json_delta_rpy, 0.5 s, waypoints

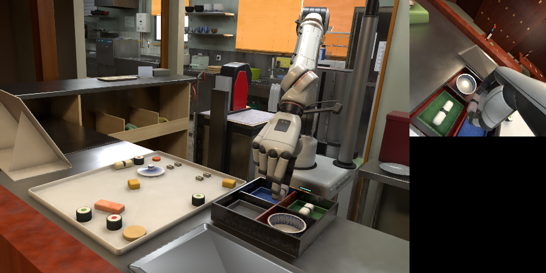R 503 160 1030, -7 -1 -100, 99 13 -7, 35, tips 21 28 176, 21 106 178, 9 62 94, -14 59 84, -30 58 76. Base. Camera 1295 524 1407, -75 -60 -28, -64 77 5

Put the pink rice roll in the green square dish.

{"arm": {"position": {"x": -53.4, "y": 76.8, "z": -6.5}, "rotation": {"roll": 0.1, "pitch": 1.6, "yaw": -7.2}, "grip": 0.15, "thumb": {"thumb_x": 0.4, "thumb_y": 4.4, "thumb_z": -1.0}, "index": {"index_x": 0.1, "index_y": -3.7, "index_z": -1.3}, "middle": {"middle_x": 0.0, "middle_y": -0.1, "middle_z": 0.5}, "ring": {"ring_x": -0.1, "ring_y": 0.2, "ring_z": -0.1}, "little": {"little_x": 0.4, "little_y": 0.0, "little_z": -0.1}}}
